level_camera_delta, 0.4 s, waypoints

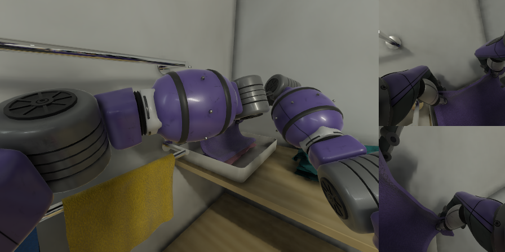R 182 140 630, 2 83 56, -58 -44 68, 0, tips 15 37 126, 24 49 125, 4 48 125, -10 43 56. L 62 141 498, 2 83 55, 58 44 -68, 0, tips 13 -37 126, 25 -48 125, 5 -50 126, -10 -43 56. Base. Head 0 15. Camera 1397, 0 26 97, 100 0 0

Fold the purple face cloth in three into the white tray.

R486518512502500502500t502526491i498493497m501491495r500500500 L486517512503500502500t504476492i496509496m500509495r500500500 B500500500 E500501
